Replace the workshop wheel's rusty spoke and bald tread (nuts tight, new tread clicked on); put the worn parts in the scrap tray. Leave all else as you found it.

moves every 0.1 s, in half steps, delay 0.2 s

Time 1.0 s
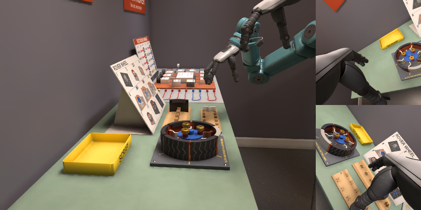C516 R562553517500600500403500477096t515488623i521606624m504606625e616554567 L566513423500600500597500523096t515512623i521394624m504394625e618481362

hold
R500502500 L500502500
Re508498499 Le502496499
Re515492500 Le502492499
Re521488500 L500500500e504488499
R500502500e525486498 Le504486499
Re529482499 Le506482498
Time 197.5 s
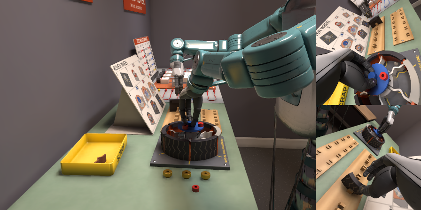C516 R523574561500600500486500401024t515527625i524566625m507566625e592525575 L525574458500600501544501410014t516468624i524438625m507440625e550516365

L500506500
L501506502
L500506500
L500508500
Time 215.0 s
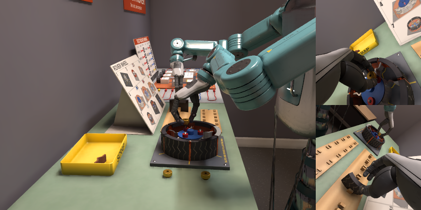C516 R523574561500600500486500401024t515527625i524566625m507566625e592525575 L523575465500600500598500520016t515468624i524437625m506436624e549531397

L500508500t500487496i498508498
L500508500500508500500
L500506500500546500500t501487496i499507498
L501502497500588500500e488464418
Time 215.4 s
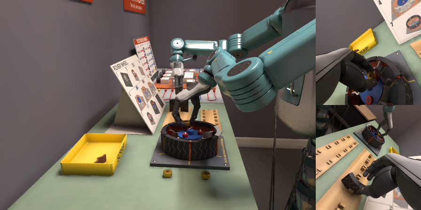C516 R523574561500600500486500401024t515527625i524566625m507566625e592525575 L523576466500600500598500520017t515468624i524436625m507436625e549532397

L501502497499610498500
L501502497499614498500
L501504497501614497500e493442427
L501504497501610497500
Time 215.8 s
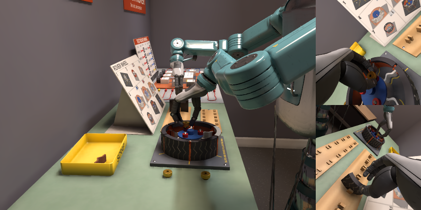C516 R523574561500600500486500401024t515527625i524566625m507566625e592525575 L523577465500600499591500459017t515468624i524436625m507436625e548524380

L501502497501596497500e480430477
L501502496501582497500
L499502496499574498500
L497504499500570500500
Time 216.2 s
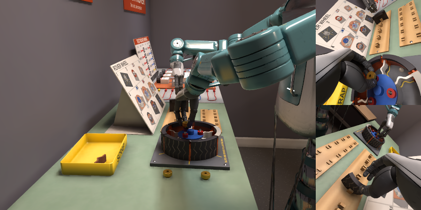C516 R523574561500600500486500401024t515527625i524566625m507566625e592525575 L523577465500600499546499411017t515468624i524437625m507436625e545513374

L497504499500570500500
L497502499500572500500e498528532
L497502499499582498500e499544551
L497502499499598498500
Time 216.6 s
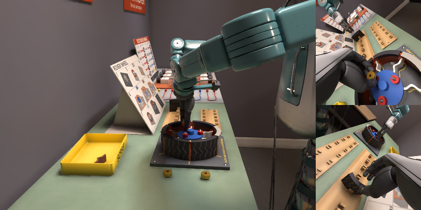C516 R523574561500600500486500401024t515527625i524566625m507566625e592525575 L522577465499600500496500400017t515468624i524436625m507436625e542508377

L498504501499612498500
L498504501500616500500
L498502501498616501500
L498502501498616501500t499488497
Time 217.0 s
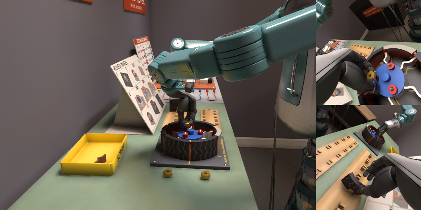C516 R523574561500600500486500401024t515527625i524566625m507566625e592525575 L522577465500600500426500432017t516468624i524436625m507437625e541514398

L499502503498616501500
L499502503498614501500
L501502502498614501500
L501502502499616503500e526484569
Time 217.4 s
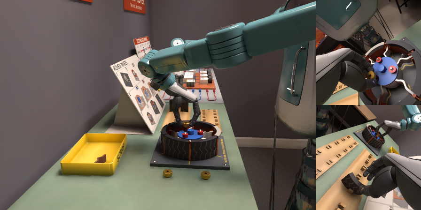C516 R523574561500600500487500401024t515527625i524566625m507566625e592525575 L522577466500600501400500498017t516468624i524436625m507436625e543512420

L501502502498592501500
L501502502498546501500
L501502502498514501500
hold
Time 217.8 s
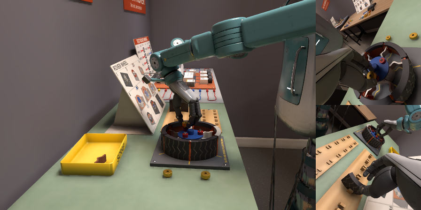C516 R523574561500600500487500401024t515527625i524566625m507566625e592525575 L522577466500600501429500571017t515468624i524436625m507436625e549509435

hold
L500502500500498500500t500491497i499505498m500505498
L500502500500496500500t500497499i500502499m500502499
L500502500500494500500t500501500i500499500m500499500
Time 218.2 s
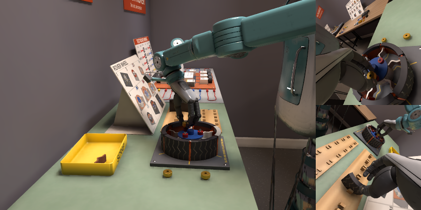C516 R523574561500600500487500401024t515527625i524566625m507566625e592525575 L522577466500600500431500573017t515468624i524436625m507436625e549509435

L500500500500488500500t500501500i500499500m500499500
L500500500500452500500t500502500i500498500m500498500
L502500499500412500500t500502500i500497500m500498500
L499500498500390500500t500503500i500497500m500497500
